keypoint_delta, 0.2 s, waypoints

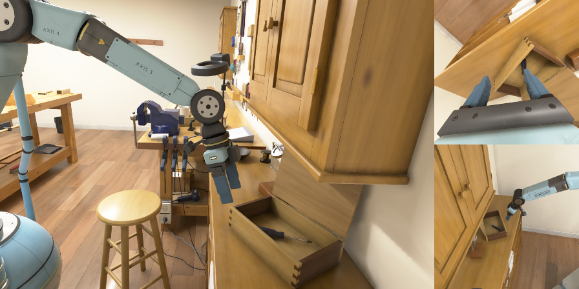R 52 311 583, 32 94 -11, 31 0 95, 72. Camera 474, 2 31 95, 100 -5 0

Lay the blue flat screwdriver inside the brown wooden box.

done
